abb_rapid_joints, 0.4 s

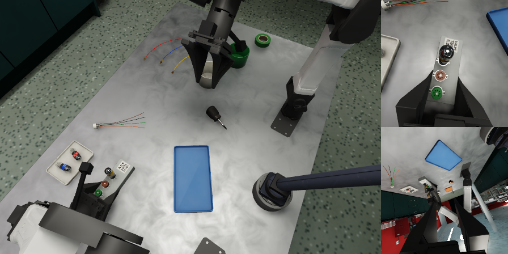R joints 28 -1 86 74 43 -49, 281 -67 1090, -13 77 -63, -98 -1 18, 42. L joints -16 24 115 48 54 78, 385 252 864, 6 -59 -81, -100 -10 0, 50. Camera 105 271 1546, 26 -40 -88, -82 -57 2
T_ROB_R: MoveAbsJ [27.8,-1.3,86.4,73.5,42.6,-48.7], vmax, fine, tool0;
T_ROB_R: g_MoveTo 42.0;
T_ROB_L: MoveAbsJ [-15.7,24.2,115.2,47.9,54.4,77.7], vmax, fine, tool0;
T_ROB_L: g_MoveTo 49.6;

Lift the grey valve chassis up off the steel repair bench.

T_ROB_L: MoveAbsJ [-11.4,15.9,115.2,54.8,51.7,75.8], vmax, fine, tool0;
T_ROB_L: g_MoveTo 39.6;
